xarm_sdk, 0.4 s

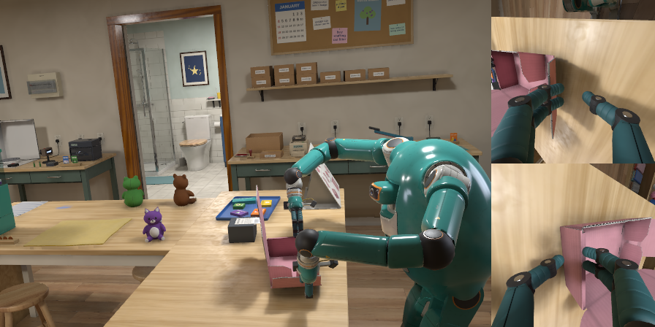R 446 -126 78, 0 52 -85, -2 85 52, 27, tips 0 -22 145, 12 22 146, -12 22 146. L 447 297 78, 1 -59 -81, -1 81 -59, 27, tips 0 22 145, 12 -21 147, -12 -21 147. Base. Camera 523 1587 732, 6 -98 -21, -100 -4 -8
right.set_servo_cartesian([445.7, -125.6, 77.8, 148.7, 0.6, -178.8])
right.set_gripper_position(181)
right.move_thumb(0.0, -22.2, 145.4)
right.move_index(11.5, 21.8, 146.5)
right.move_middle(-11.5, 21.6, 146.3)
left.set_servo_cartesian([446.9, 296.5, 77.8, -144.0, 0.3, -179.1])
left.set_gripper_position(181)
left.move_thumb(0.0, 22.5, 145.5)
left.move_index(11.5, -21.4, 146.5)
left.move_middle(-11.5, -21.4, 146.5)
base.move(0.0, 0.0, 0.0)

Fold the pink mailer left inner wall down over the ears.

right.set_servo_cartesian([443.8, -127.9, 65.7, 150.1, -0.1, -178.8])
right.set_gripper_position(80)
right.move_thumb(0.0, -22.0, 144.9)
right.move_index(11.5, 12.6, 145.3)
right.move_middle(-11.5, 16.2, 146.1)
left.set_servo_cartesian([448.0, 267.0, 85.8, -139.6, 0.4, -179.1])
left.set_gripper_position(184)
left.move_thumb(0.0, 23.2, 145.8)
left.move_index(11.5, -21.5, 146.5)
left.move_middle(-11.5, -21.5, 146.5)
base.move(-0.1, -0.1, 0.0)
